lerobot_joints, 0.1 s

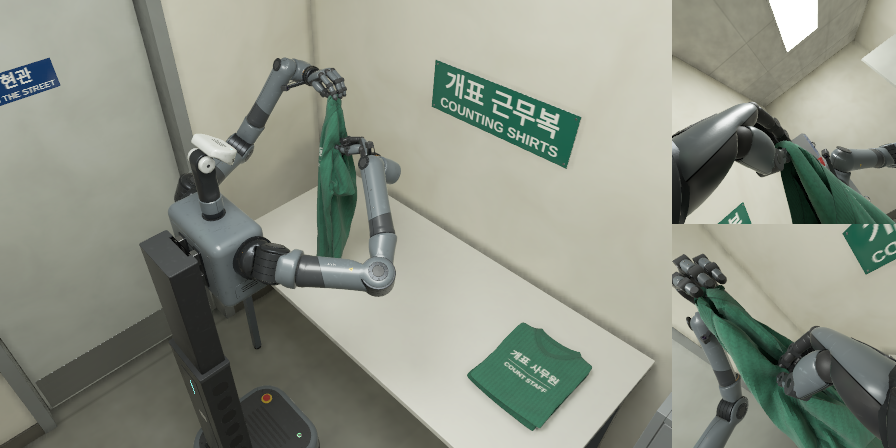R joints 60 66 -31 110 134 -41 48, 526 1 671, -47 87 -16, 88 47 -1, 0, tips 17 45 120, 24 57 124, 6 57 123, -13 53 121. L joints 72 42 -6 83 131 -68 -30, 547 33 825, -6 -87 -49, 4 49 -87, 0, tips 17 -45 120, 25 -60 124, 6 -59 124, -13 -55 121. Torso joints 840. Base. Camera -460 -1176 1668, 48 59 -65, 75 -66 -4
{"right_j1.pos": 59.8, "right_j2.pos": 65.7, "right_j3.pos": -31.3, "right_j4.pos": 110.3, "right_j5.pos": 134.5, "right_j6.pos": -41.5, "right_j7.pos": 48.2, "right_grip.pos": 0, "right_thumb_x.pos": 16.8, "right_thumb_y.pos": 44.6, "right_thumb_z.pos": 120.3, "right_index_x.pos": 24.4, "right_index_y.pos": 56.9, "right_index_z.pos": 123.8, "right_middle_x.pos": 5.6, "right_middle_y.pos": 56.7, "right_middle_z.pos": 123.3, "right_ring_x.pos": -13.1, "right_ring_y.pos": 53.1, "right_ring_z.pos": 121.2, "left_j1.pos": 72.3, "left_j2.pos": 41.9, "left_j3.pos": -5.9, "left_j4.pos": 83.0, "left_j5.pos": 131.1, "left_j6.pos": -67.7, "left_j7.pos": -30.4, "left_grip.pos": 0, "left_thumb_x.pos": 17.1, "left_thumb_y.pos": -44.8, "left_thumb_z.pos": 120.2, "left_index_x.pos": 24.7, "left_index_y.pos": -60.0, "left_index_z.pos": 124.3, "left_middle_x.pos": 5.6, "left_middle_y.pos": -59.5, "left_middle_z.pos": 124.1, "left_ring_x.pos": -13.3, "left_ring_y.pos": -55.2, "left_ring_z.pos": 120.9, "t1.pos": 839.6, "forward.pos": 0.0, "left.pos": 0.0, "turn_left.pos": 0.0}

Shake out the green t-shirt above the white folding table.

{"right_j1.pos": 59.8, "right_j2.pos": 65.8, "right_j3.pos": -31.2, "right_j4.pos": 110.4, "right_j5.pos": 134.5, "right_j6.pos": -41.5, "right_j7.pos": 48.2, "right_grip.pos": 0, "right_thumb_x.pos": 19.9, "right_thumb_y.pos": 63.5, "right_thumb_z.pos": 111.2, "right_index_x.pos": 23.4, "right_index_y.pos": 41.9, "right_index_z.pos": 117.5, "right_middle_x.pos": 5.6, "right_middle_y.pos": 50.2, "right_middle_z.pos": 120.3, "right_ring_x.pos": -13.2, "right_ring_y.pos": 52.9, "right_ring_z.pos": 121.2, "left_j1.pos": 72.3, "left_j2.pos": 41.9, "left_j3.pos": -5.9, "left_j4.pos": 83.0, "left_j5.pos": 131.1, "left_j6.pos": -67.7, "left_j7.pos": -30.3, "left_grip.pos": 0, "left_thumb_x.pos": 20.4, "left_thumb_y.pos": -63.4, "left_thumb_z.pos": 111.0, "left_index_x.pos": 23.7, "left_index_y.pos": -44.2, "left_index_z.pos": 118.0, "left_middle_x.pos": 5.6, "left_middle_y.pos": -52.6, "left_middle_z.pos": 120.9, "left_ring_x.pos": -13.4, "left_ring_y.pos": -55.7, "left_ring_z.pos": 120.9, "t1.pos": 839.6, "forward.pos": 0.0, "left.pos": 0.0, "turn_left.pos": 0.0}
